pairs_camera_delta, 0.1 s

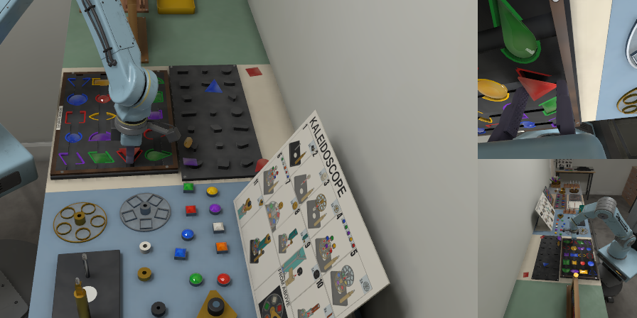R -245 -5 1215, -17 73 66, 16 68 -71, 40. Base. Camera 1672, 8 -73 -68

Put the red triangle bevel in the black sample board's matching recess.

position x=+0 y=+2 z=+2 grip=-10
